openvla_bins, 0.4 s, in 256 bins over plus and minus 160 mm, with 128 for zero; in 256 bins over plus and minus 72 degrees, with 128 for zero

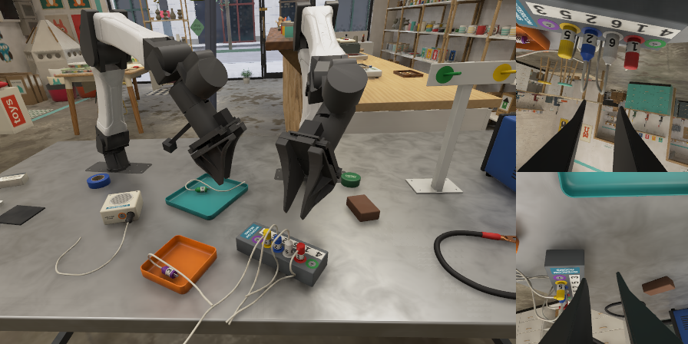R -76 10 602, 53 82 20, 34 -43 84, 27. L 63 61 472, -50 80 -32, 77 25 -58, 29. Camera 1188, -4 -89 -46

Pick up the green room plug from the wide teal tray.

93 111 197 134 97 127 92 113 88 119 123 112 115 121
